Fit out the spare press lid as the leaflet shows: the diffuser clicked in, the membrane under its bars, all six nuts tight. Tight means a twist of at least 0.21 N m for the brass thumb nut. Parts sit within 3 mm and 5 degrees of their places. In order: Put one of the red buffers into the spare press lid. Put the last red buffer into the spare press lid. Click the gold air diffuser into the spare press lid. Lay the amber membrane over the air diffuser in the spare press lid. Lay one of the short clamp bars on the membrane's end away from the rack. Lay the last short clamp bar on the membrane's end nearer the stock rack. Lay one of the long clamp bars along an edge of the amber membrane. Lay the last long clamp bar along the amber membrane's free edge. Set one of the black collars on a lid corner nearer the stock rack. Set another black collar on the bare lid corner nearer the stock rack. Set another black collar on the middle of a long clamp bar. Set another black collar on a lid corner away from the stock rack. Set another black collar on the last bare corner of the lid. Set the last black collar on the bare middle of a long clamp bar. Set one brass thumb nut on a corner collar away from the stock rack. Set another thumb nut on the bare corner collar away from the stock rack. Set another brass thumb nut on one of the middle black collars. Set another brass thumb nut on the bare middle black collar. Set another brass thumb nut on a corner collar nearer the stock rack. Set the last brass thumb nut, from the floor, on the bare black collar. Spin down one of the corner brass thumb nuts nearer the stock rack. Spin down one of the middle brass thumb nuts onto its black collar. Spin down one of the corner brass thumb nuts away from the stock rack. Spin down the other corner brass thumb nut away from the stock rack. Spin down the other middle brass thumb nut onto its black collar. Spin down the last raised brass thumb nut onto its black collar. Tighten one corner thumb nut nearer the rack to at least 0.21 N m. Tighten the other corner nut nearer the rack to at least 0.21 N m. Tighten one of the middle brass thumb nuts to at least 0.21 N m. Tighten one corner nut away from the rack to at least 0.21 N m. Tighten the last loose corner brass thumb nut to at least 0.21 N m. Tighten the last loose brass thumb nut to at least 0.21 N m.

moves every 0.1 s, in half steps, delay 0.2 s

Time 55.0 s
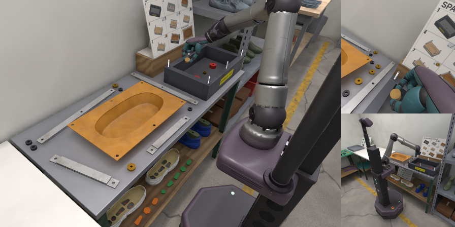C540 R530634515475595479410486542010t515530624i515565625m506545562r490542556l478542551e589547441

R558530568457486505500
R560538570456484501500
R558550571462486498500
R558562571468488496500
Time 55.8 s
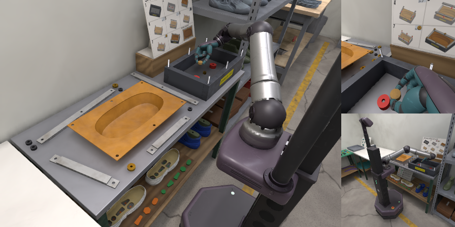C540 R550649539478575437406501534010t515530624i515565625m506545562r490542556l478542551e593584479

R504504502501502502500t501515495r500501500
hold
hold
hold
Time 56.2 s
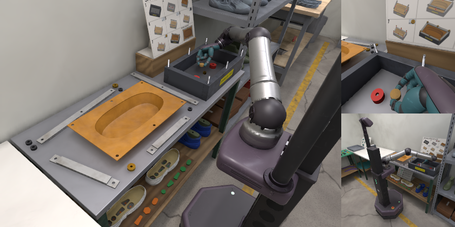C540 R552653541477574437407501536010t515530624i515565625m506545562r490543556l478542551e595591482

hold
R499496496
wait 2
R497498497
hold
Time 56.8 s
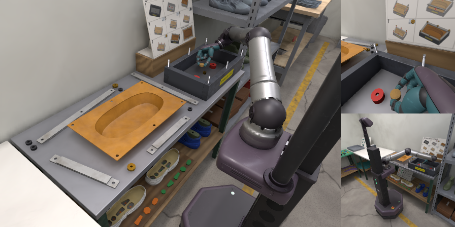C540 R552653541476574437407501536010t515530624i515565625m506545562r490543556l478542551e595591482

R500498497
hold
B500496500
B499485500
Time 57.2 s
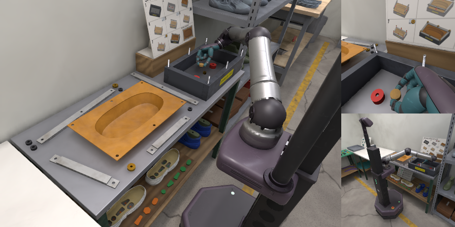C540 R552653541476574437407500536010t515530624i515565625m506545562r490543556l478542551e595591482

B499470500
B498462500
B498464500
R500498497 B499477501
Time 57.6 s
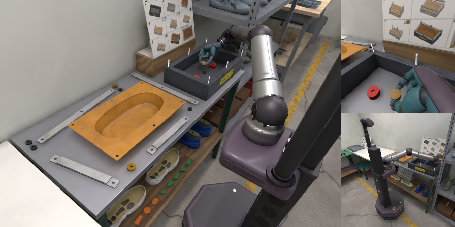C540 R557653548477575438407501536010t515530624i515565625m506545562r490543556l478542551e599591487

hold
hold
hold
hold
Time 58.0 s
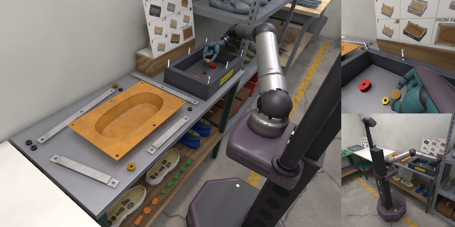C540 R562653555476574437407500536010t515530624i515565625m506545562r490543556l478542551e605590495

hold
hold
hold
R496508483
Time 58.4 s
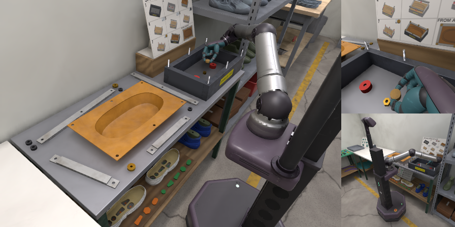C540 R562653554477574437407501536010t515530624i515565625m506545562r490543556l478542551e605591495

R490518469501500502500
R486528456
R486530456501500504500
R490532467
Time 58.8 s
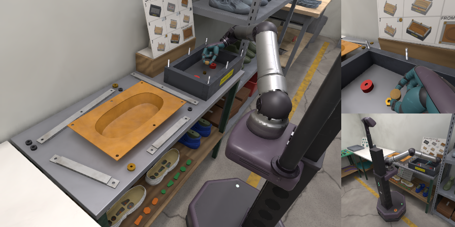C540 R561656551476574438407500536010t515530624i515565625m506545562r490543556l478542551e605589494

R493532480
R497522490
hold
R500502494
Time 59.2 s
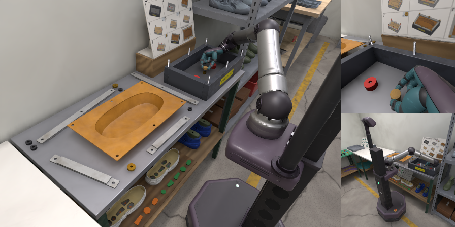C540 R559661546475574438407498536010t515530624i515565625m506545562r490543556l478542551e605586493

hold
R500498497
Rt500515496i503485495
R499500498
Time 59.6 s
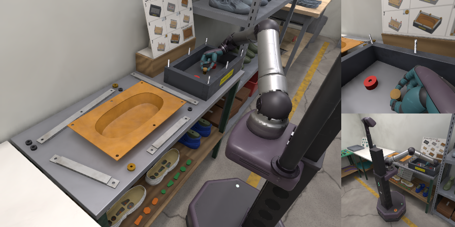C540 R559662546475574438407498536010t515530624i515565625m506545562r490543556l478542551e605586493

R500504497
R500506497
R502508499t503516495
R502508499
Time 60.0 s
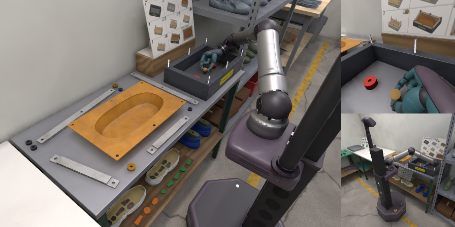C540 R559663546475574438407498536010t513530624i516564625m506545562r490543556l478542551e605586493

R500510497
R500498497
hold
hold
